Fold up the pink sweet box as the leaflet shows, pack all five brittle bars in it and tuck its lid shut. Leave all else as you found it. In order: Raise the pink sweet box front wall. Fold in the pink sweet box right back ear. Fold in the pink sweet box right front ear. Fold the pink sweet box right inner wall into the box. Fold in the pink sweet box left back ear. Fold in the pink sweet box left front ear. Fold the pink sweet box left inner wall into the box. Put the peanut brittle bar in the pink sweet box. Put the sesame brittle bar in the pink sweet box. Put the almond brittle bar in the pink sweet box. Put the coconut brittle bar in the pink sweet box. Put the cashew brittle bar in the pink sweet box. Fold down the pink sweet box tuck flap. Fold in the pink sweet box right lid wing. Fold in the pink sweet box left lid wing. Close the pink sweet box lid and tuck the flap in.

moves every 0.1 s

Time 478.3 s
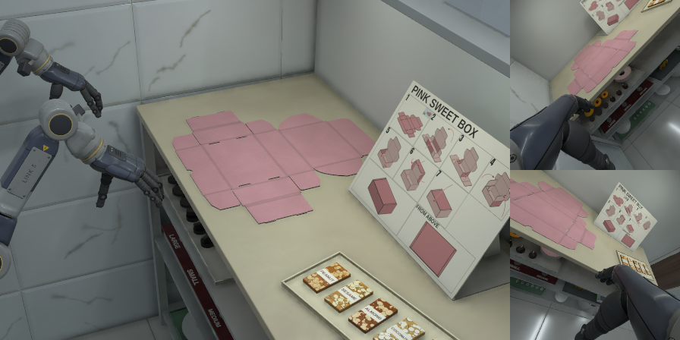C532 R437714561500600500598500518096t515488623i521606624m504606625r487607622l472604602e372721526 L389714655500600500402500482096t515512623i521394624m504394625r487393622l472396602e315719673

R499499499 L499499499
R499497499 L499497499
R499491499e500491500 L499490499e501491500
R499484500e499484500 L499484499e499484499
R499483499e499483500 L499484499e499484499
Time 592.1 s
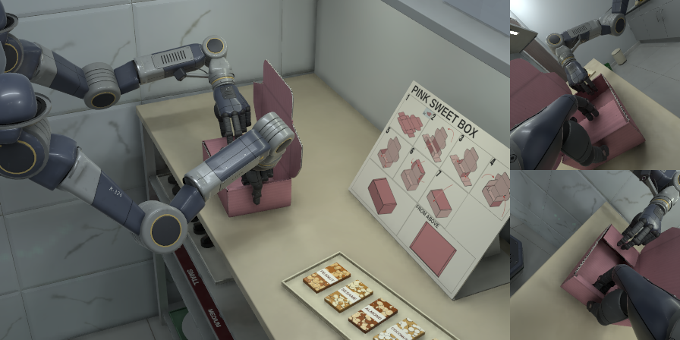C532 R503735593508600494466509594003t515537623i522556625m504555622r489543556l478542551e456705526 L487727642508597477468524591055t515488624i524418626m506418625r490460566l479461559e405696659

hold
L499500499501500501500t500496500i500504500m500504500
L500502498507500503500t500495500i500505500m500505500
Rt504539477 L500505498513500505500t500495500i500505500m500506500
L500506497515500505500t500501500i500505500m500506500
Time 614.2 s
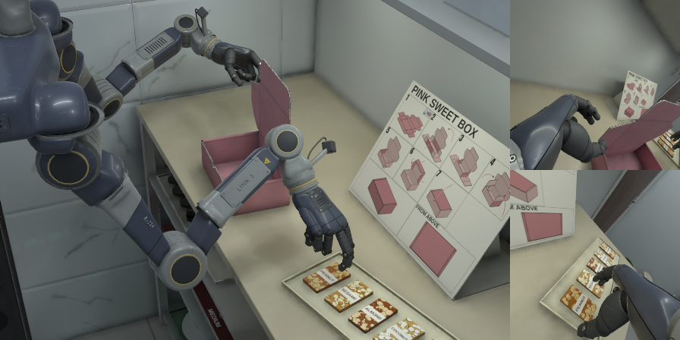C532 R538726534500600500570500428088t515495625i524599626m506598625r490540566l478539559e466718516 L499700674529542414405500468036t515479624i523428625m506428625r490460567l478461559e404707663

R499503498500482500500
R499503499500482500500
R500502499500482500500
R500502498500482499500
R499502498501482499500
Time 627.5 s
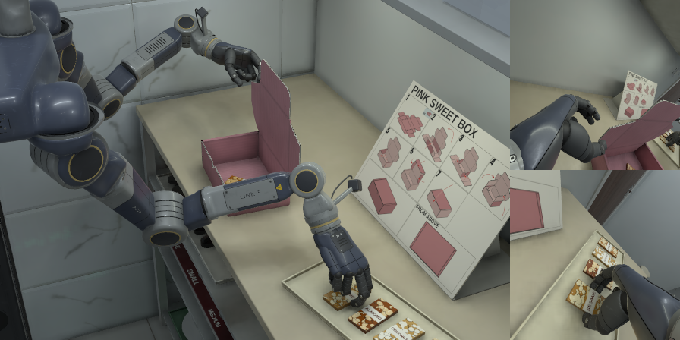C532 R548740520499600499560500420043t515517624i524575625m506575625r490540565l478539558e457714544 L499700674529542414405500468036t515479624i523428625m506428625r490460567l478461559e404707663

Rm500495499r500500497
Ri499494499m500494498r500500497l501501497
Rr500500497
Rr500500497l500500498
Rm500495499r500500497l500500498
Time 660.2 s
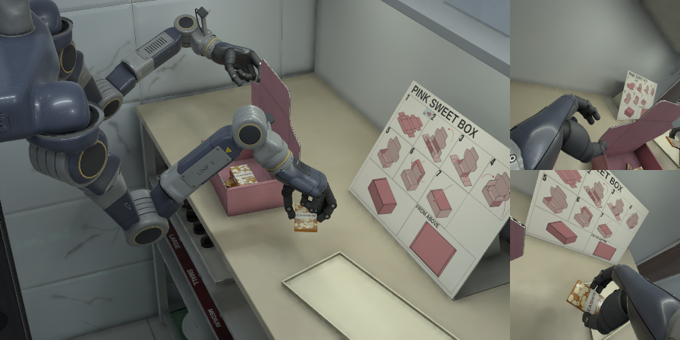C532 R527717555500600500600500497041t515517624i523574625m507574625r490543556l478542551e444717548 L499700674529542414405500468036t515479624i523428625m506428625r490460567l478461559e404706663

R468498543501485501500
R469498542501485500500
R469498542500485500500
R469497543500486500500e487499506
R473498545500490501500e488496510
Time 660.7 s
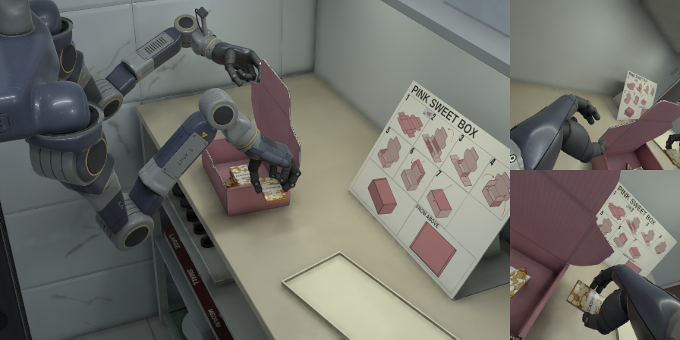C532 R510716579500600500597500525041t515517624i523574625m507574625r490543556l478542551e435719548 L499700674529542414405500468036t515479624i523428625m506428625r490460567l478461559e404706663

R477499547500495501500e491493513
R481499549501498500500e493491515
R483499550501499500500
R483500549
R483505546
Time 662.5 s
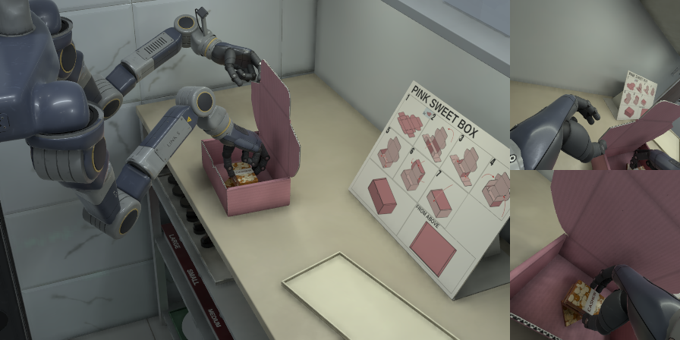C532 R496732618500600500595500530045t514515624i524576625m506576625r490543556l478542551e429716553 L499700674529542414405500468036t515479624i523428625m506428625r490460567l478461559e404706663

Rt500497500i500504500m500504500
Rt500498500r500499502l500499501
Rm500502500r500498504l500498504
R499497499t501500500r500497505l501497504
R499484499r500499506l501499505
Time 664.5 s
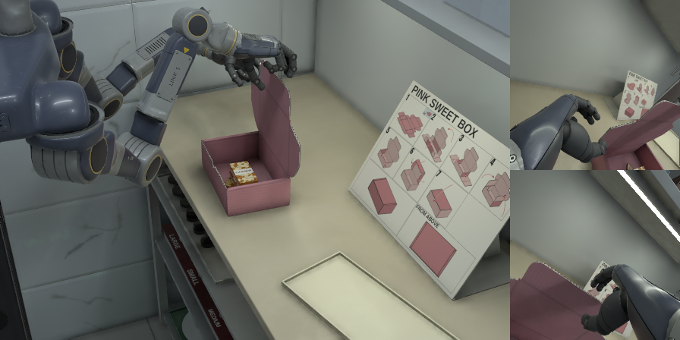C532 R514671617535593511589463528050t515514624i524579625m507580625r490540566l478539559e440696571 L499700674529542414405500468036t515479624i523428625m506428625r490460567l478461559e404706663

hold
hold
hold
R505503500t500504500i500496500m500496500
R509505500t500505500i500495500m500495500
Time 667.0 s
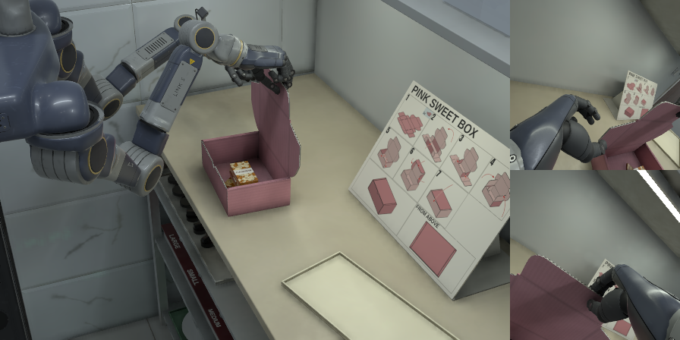C532 R516678618536593512588462529000t516540623i525552625m506552625r490540563l479539557e440700568 L499700674529542414405500468036t515479624i523428625m506428625r490460567l478461559e404706663

R491502496502500493500r500500497
R486504494504500487500t506540475i493478488l500500498
R485507493505500485500r500500497l500500498
R487510494505500485500
R489512495504501485500t506539476r499501497l500501498
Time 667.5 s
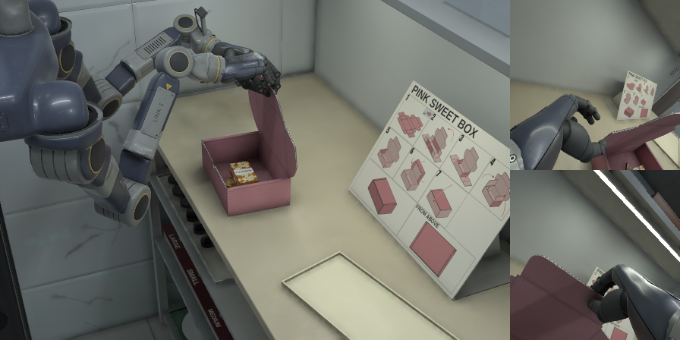C532 R510678616557580519576440524000t515541623i524552625m506552625r491540559l479539554e435712558 L498700674529542414405500468036t515479624i523428625m506428625r490460567l478461559e404706663

R490515495504501485500
R493518496504500486500
R495521497504500486500t506539475r500501498l500501499
R497523497504500486500
R498524498503500487500
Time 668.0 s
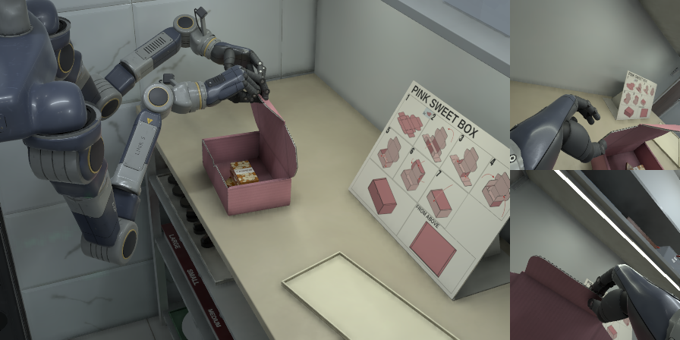C532 R505682614578558526555418517000t515542623i524552625m506553625r490542556l478541552e430723540 L498700674529542414405500468036t515479624i523428625m506428625r490460567l478461559e404706663

R500519499501501492500r500502499l500501499
hold
hold
hold
R499509498t504532483i495484492m499484491
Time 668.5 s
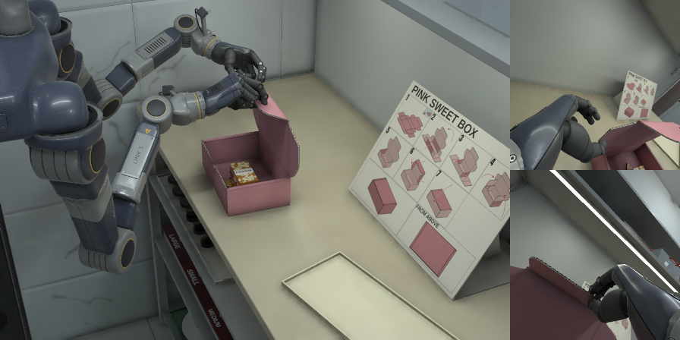C532 R505685614581553526550415516000t515541623i524552625m506552624r490543556l478542551e430725535 L499700674529542414405500468036t515479624i523428625m506428625r490460567l478461559e404706663

R496513497t501512496i498494498m500494498
R496517497t500499500i500501500m500501500
R497519498t500499499i500503500m500502500
R499520499499500502500t500498499i500503499m500502499
R500519499t500498499i499502499m500502499
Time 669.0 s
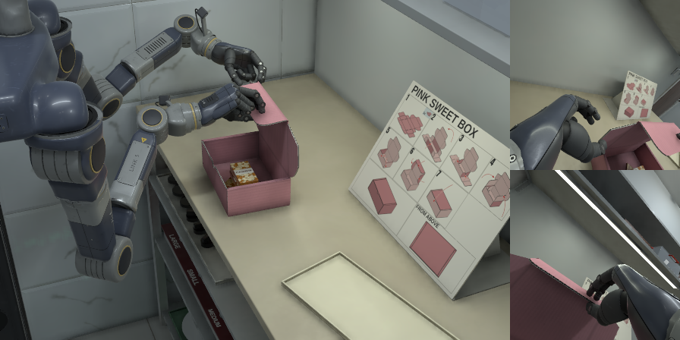C532 R503691613581553526551415516009t515534624i525558625m506559625r490543556l478542551e428727530 L499700674529542414405500468036t515479624i523428625m506428625r490460567l478461559e404706663

R501519499t500491500i500511500m500509500r500498504l500498503
R502519500t500485500i498518499m499515500l501497505
R502517500t500485500i498517498m499514499r500498507l500499503
R503514500t500494500i498512498m500509498r500500504l501499505
R503512499m500502499r500500502
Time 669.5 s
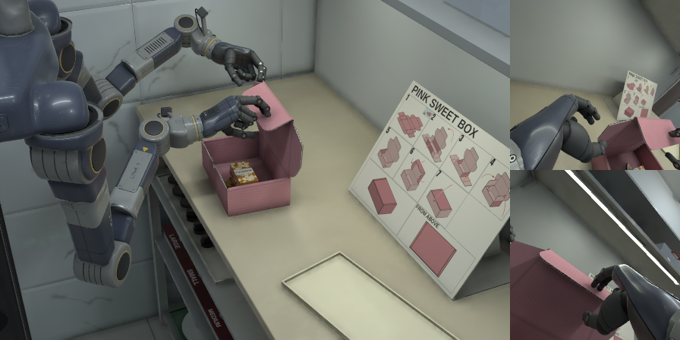C532 R504699614580554526551416517047t515519624i523580624m506582624r490541563l479539557e428728527 L499700674529542414405500468036t515479624i523428625m506428625r490460567l478461559e404706663

R502510499t500502500i499501500m501497500r500500502l501499504
Ri500498501m500493500
Ri501494501m500490500r500500502l500500501
Ri501493501m500489500r500500502
Ri501493501m500488500
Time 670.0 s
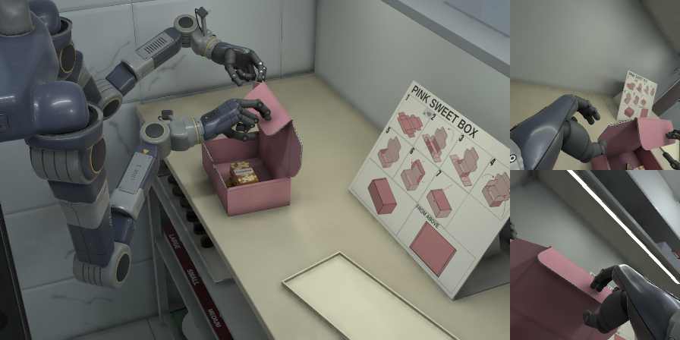C532 R504700614580554526551416516041t515520624i524575625m506578625r490541565l479539560e428728526 L499700674529542414405500468036t515479624i523428625m506428625r490460567l478461559e404706663

Ri500495501m500489499
R499501498i500496500m500491499
R494492497i500499500m500493499
R489484493500499502500i500501500
R486482485502496506500
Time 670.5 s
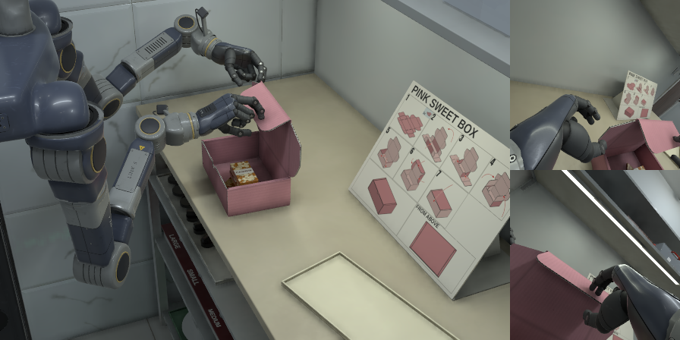C532 R501696612579556527553417517034t515521624i524572625m506569625r490541566l479539560e428728527 L499700674529542414405500468036t515479624i523428625m506428625r490460567l478461559e404706663

R486485476503493510500m500499500
R487487471504492513500
R488489469504491515500m500501500
R489490470504490515500m500501500
R494491472505491515500m500502500
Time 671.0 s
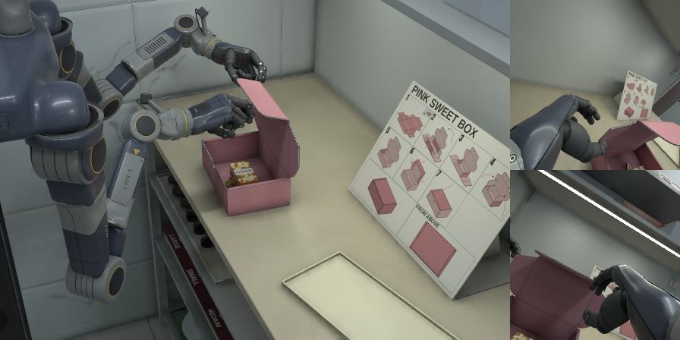C532 R493690597556570543569431522035t515521624i524572626m506570625r490541566l479539560e426729519 L499700674529542414405500468036t515479624i523428625m506428625r490460567l478461559e404706663

R506497476506492515500m500503501
R516502480508492515500
R521504481509493515500
R522504481509493515500
R521504482509493515500
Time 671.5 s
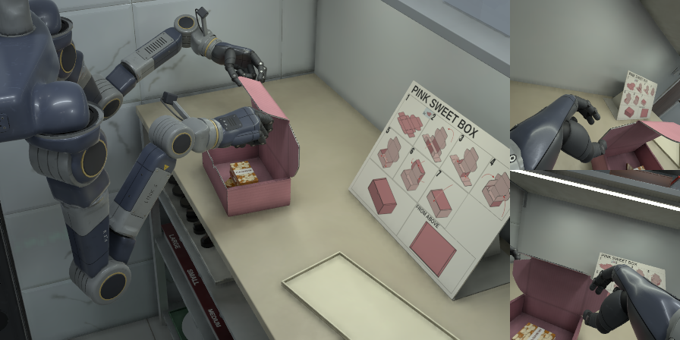C532 R502692587528575560583450523036t515521624i524572626m506572626r490541566l479539560e428729519 L499700674529542414405500468036t515479624i523428625m506428625r490460567l478461559e404706663

R520504482509493514500e511497516
R521504481509493514500
R521504482509493515500
R521504481509493515500
R521505484509494515500
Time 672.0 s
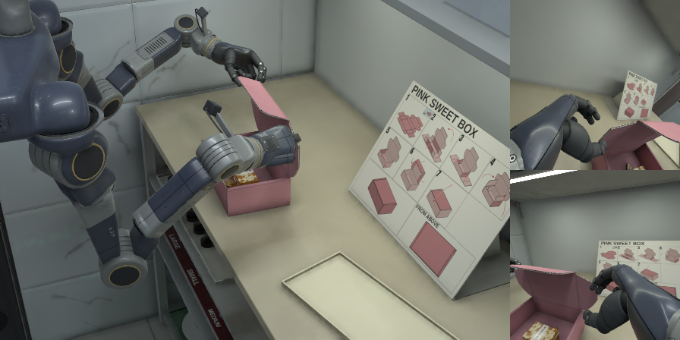C532 R513694578499567574591470528036t515521624i524572626m506572626r490541566l479539560e437727528 L499700674529542414405500468036t515479624i523428625m506428625r490460567l478461559e404706663

R522506493509496515500
R523507501509497515500
R523508504509498515500
R523509504509499515500
R522509505509499516500
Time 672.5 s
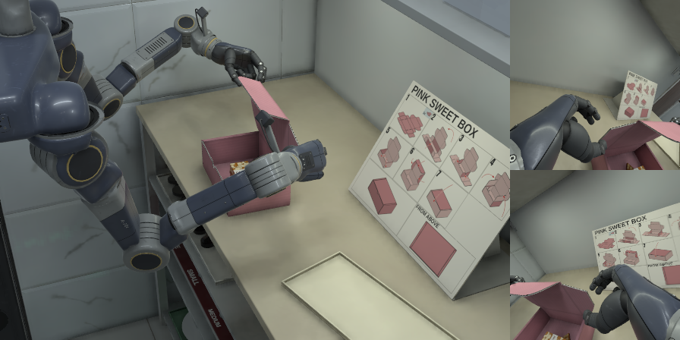C532 R525698580478550584595492530036t515521624i524572626m506572626r490541566l479539560e448722534 L499700674529542414405500468036t515479624i523428625m506428625r490460567l478461559e404706663

R519507504508499514500
R510504501505499507500
R502501499
R499499499
hold
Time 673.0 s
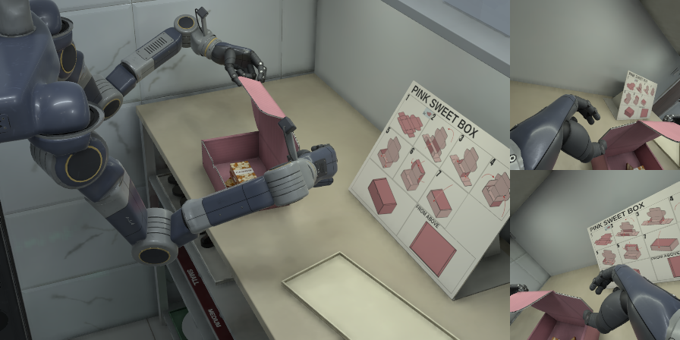C532 R529699581472542586595500531036t515521624i524572626m506572626r490541566l479539560e453720536 L499700674529542414405500468036t515479624i523428625m506428625r490460567l478461559e404707663

R499500500t500504501i500495500m500494500 L500499497t500495500i500504500m500505500
R497502505 L502501492
R495503509t500505500i500494500m500494499 L503502487500501500500t500495500i500504500m500505500
R494504511t500506500i500494500m500494500 L502503485t500496500i500504500m500505500
R494504511t500505500i500494500m500494500 L502503485t500496500i500504500m500505500
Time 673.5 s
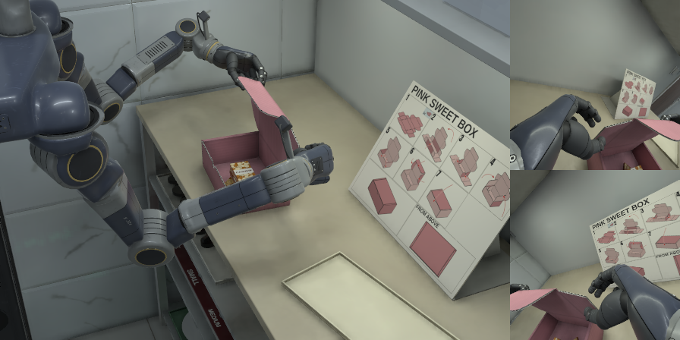C532 R527701586472542586595499531021t515527625i524564626m506564626r490541566l479539560e450720536 L500701669528542414405500469023t515472624i523433625m506435625r490460567l478461559e404708661

R494504511t500505500i500494500m500495500 L503503485t500496500i500504500m500505500
R495503510t500505500i500494500m500494500 L503503486t500496500i500504500m500505500
R494504511t500505500i500494500m500494500 L503503486t500496500i500504500m500505500
R495503509499501501500t500505500i500494500m500494500 L502502487t500496500i500504500m500505500
R497501504t500505500i500494500m500494500 Lt500496500i500505500m500505500
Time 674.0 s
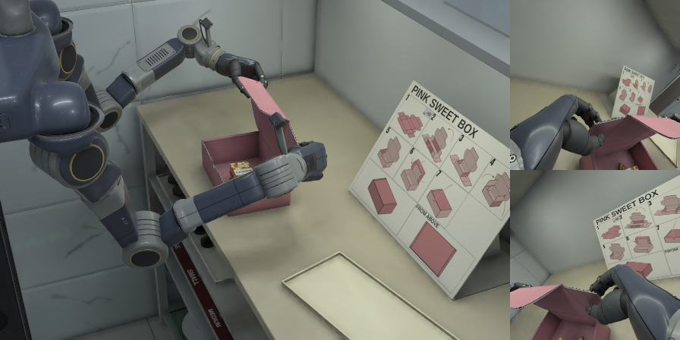C532 R525703591472543586595501530005t516535625i524555626m506555626r490541566l479539560e447722536 L502703663528542414405500469010t515466624i524440625m506443625r490460567l478461559e404712657

R499499500500500500500t499506500i500495500m500495500 Lt500496500i500505500m500505500
Rt499506499i500496499m500500499 L499499499t500496500i500505500m500505500
Rt500504498i499496498m500497498 Lt500496500i500505500m500504500
Rt502522491i497489495m499488494r500500498l500500498 Lt500495500i500505500m501500500
R497500499500502500500t505536481i494481491m498481489r500500497l501500497 L498500498500498500500t500497499i500501500m500502499
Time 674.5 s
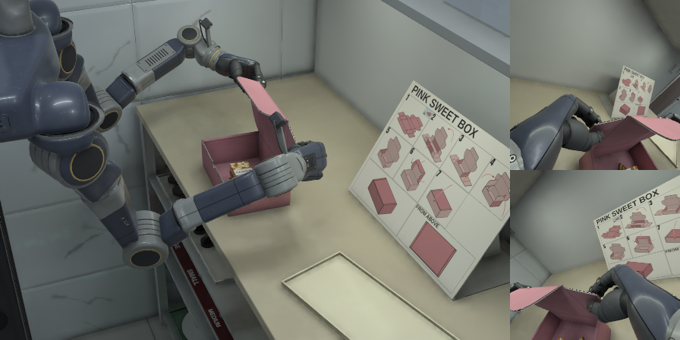C532 R525703592473543586595501530000t515538624i524551625m507551625r490541565l479539558e447722537 L502703663528542414405500469001t515462625i524447626m507446626r490460567l478461559e404712657

R494500498500509500500t507543473i493477488m497478486 L495500496500491500500t502479491i498508496m499511494r500500498l501500499
R489500497500516500500r500500497l501501497 L491500494500485500500t504465480i496516491m498519488r500500497l501500497
R487500497500518500500r500500497 L488499493500482500500t506459474i495520489m498523485
R487501499500518500500l500500498 L489499492500482500500m498523485r500500497l501500497
R488501501500518500500m497477485r500500497l500500498 L491499490500482500500m498524484r500500497
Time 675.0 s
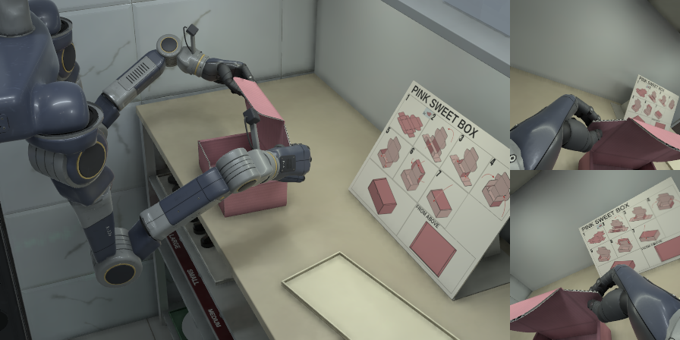C532 R521703591500543590600500500000t514540623i524550625m507552626r490541560l479539555e434727529 L498703661553542426418500442000t515459623i524448624m506447626r490460563l479461556e396721645

R487501502500518500500 L493500489500482500500r500500497l500500498
R486501504500518500500r500501497l500501498 L493500487500483500500t507461476r500500497l500500498
R486501506500518500500 L493500485500483500500
R486501509501517500500 L495500483499483500500m498525484r500499497l500499498
R486501511501517500500t508540475r499501499l500501499 L497500481499483500500
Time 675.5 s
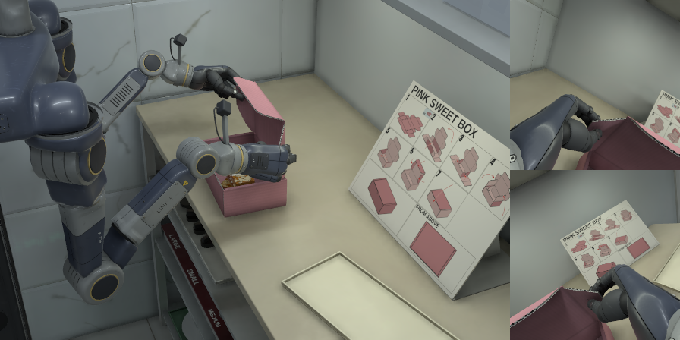C532 R516703591531543585594500466000t515540623i524551626m507552626r491541557l479541552e425729520 L494703658575542449444500417000t515458623i523447625m506447625r490459559l479460553e391728625

R486501512500517501500e493499507 L498500480499483501500
R487500512500515501500i493476487r499501499l500501499 L499500482500486500500i495521489r500499498l500499499
R492500510501508500500 L501500487500493500500
L502500492
R497501505500499500500 Lt506460475m498522485r500499499l500499499
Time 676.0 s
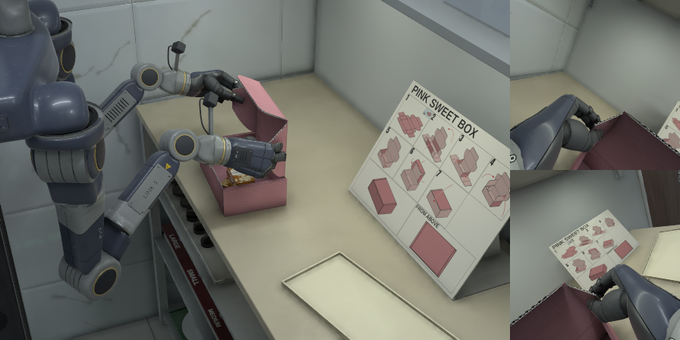C532 R514703593547542578586500448000t516540624i524552626m506551625r490542556l478542551e423729522 L494703655583542464461500408000t516459623i523447625m506448625r490458556l478459551e389730612

hold
hold
R492500506t505536480i494478489m498482489 L499500489t505465480i496518491m498519488
R488500509t502516494i498491496m499492496 L496500484t501484494i499508497m499509496
R486500512t500499500i500501500m500501500 L497500481t500501500i499500500m499500500
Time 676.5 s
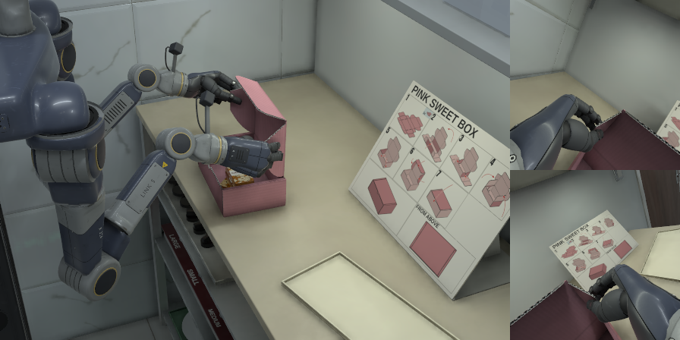C532 R512703594548543577585500448000t516539624i524553626m506551625r490542556l478542551e422729522 L492703653584542465461501408000t516461624i524446625m506448625r490458556l478458551e388730610

R486500515t500499500i500501500m500502500 L501500479t499501500i499499500m500498500
R488500516t499498499i499501499m500502499 L503500479t499502499i499498499m501498499
R491501516t499498499i499499499m500501499 L504501481t499501499i499500499m500498499
R492501516t498493499i499506497m500508498r500499502l501498502 L505501481t499507499i499495498m500491498r500501504l500500502
R492501517t498485499i500516498m500518498r500498506l501497503 L505501481t498515499i500488498m500483498l500501504
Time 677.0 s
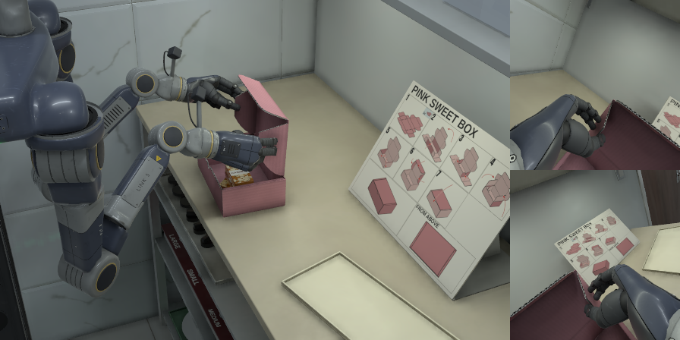C532 R507703600547542577586500448022t516529624i524569627m507561625r490542558l479540552e422728524 L492702645583542464461500408022t516471624i523431626m506437625r490458558l478458552e387729605

R494501516t497484499i499512496m500518499l500498505 L506502483t498516499i500490497r500503504l501502506
R496501512t499490500i498506497m500509501 L505502486t499509500i500494498m500493500r500501505l501501503
R496501510t500500501i498499497m500501500r500500502l501499503 L504501488t500501501l500500502
R496501508i499495499m500498501r500500502l501500502 L503501490t500497501i500503500m500502501r500499503l500500502
R497501505t500504500i500493500r500500502 L502501493i501506500r500500502
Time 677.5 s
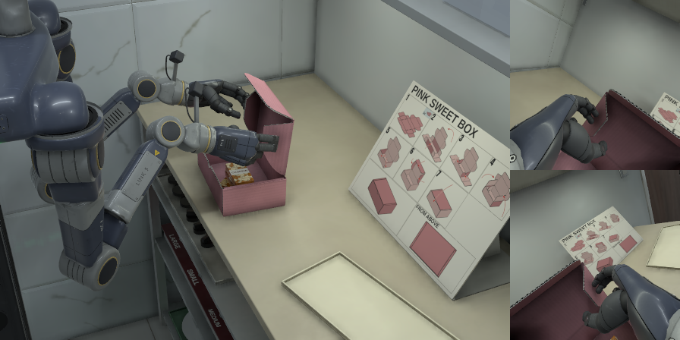C532 R506703605546542578586500449043t515519625i523580623m507574625r490540564l479539558e422728527 L494703640583542464460500408043t515480625i523419624m506426625r490460564l478460557e386729604

Rt500502500i500492501m500499500r500500502l500500502 L501501496500501500500i501507501r500500502
Ri500492501r500500502 Li501507501l500500501
Ri501493501l500500501 Li500506501
hold
R499500498i501495500 L499500500l501501501
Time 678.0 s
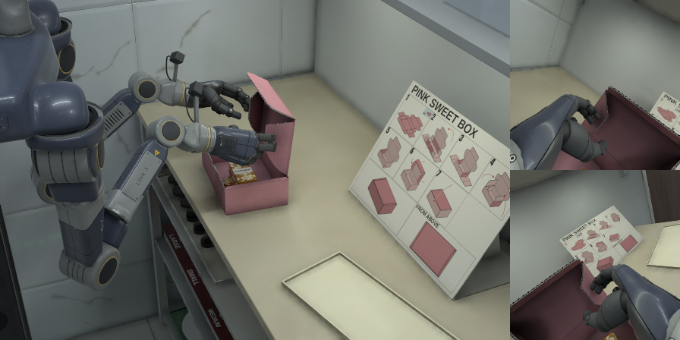C532 R505703606546542578586500449037t515520625i524572625m507573625r490540566l478539559e422728527 L494703640583542463459500409038t515480625i524426626m506427626r490460566l478460559e385729603

R498500488 L492500507i500503500
R498500477500498500500i500498500 L486500517500502500500
R503500469500493500500 L485500526500507500500
R510500465500488500500i500500501 L488500532500512500500i499499500
R514500465500484500500i500502500 L490500535501516500500
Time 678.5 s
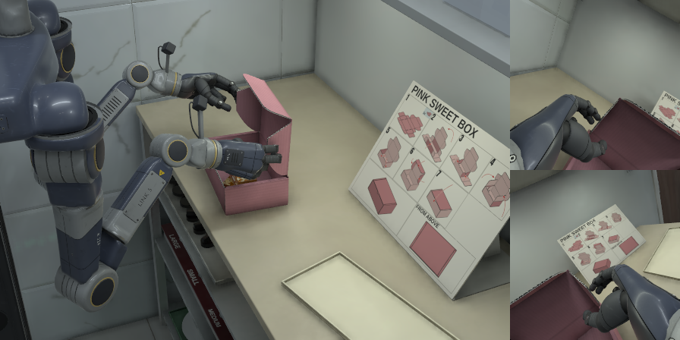C532 R507703592535543583592500461036t515520625i524570625m507573625r490540566l478539559e422730515 L488703652577542453448500415037t515479625i523428625m506427626r490460566l479461559e388730608

R513499469500482500500i500503500 L493499533501518499500i500498500
R512497480500482498500 L498496523501518498500e504494549
R511496490500482496500 L503495514502518497500
R511496495500483495500 L506496510503518497500
R511496496500483496500 L507496509503517497500
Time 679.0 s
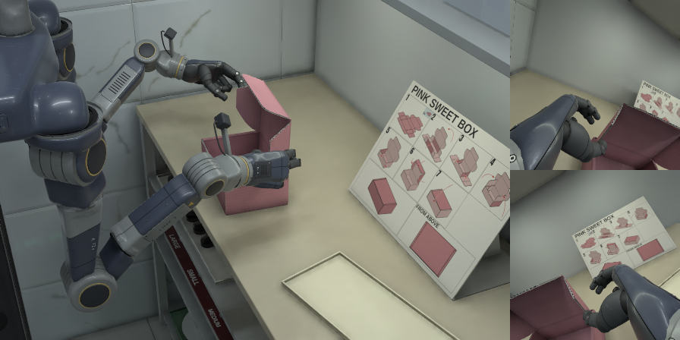C532 R514702584509542590600495493038t515520625i524573625m507573625r490540566l478539559e423730515 L488702662558542430422505438038t515479625i524427625m506427626r490460566l479461559e391726633

R511496496500482496500 L508496509503517496500
R511495496500482495500e524493536 L508495509503517496500
R511495497500482494500e528490534 L508495508503517496500
R510495498500483493500 L507495507503516495500
R506494499501487489500 L505495502505512491500
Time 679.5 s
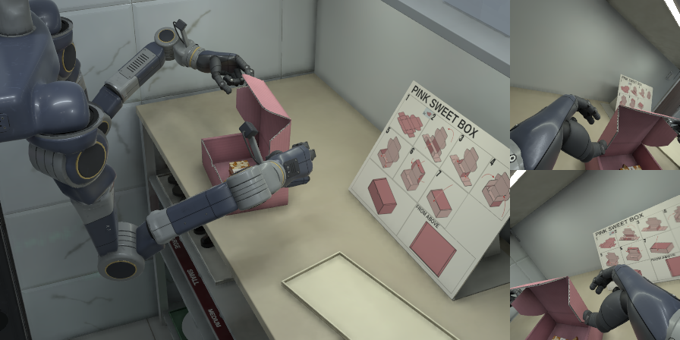C532 R519700583484543589595484525038t515520625i524573625m507573625r490540566l478539559e436726532 L492700666538542418408516466038t515479625i524427625m506427626r490460566l479461559e397718650

R502494502502490486500 L504494497507509487500
R500494503503491484500 L503493495507508486500
R500494503503491484500 L503494495507509486500
R501495504503492485500 L504495496507509486500
R502495505503492485500 L505494497507509486500
